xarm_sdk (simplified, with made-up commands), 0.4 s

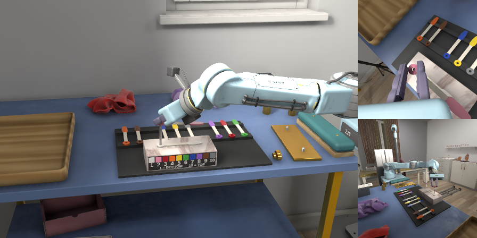R 839 131 133, 61 -51 -60, -66 -75 -2, 19. Camera 960 1059 547, -16 -90 -41, -99 17 1
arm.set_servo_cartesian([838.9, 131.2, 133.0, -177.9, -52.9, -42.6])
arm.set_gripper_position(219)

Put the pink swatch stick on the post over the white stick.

arm.set_servo_cartesian([839.2, 131.1, 103.6, -178.9, -51.8, -41.9])
arm.set_gripper_position(150)
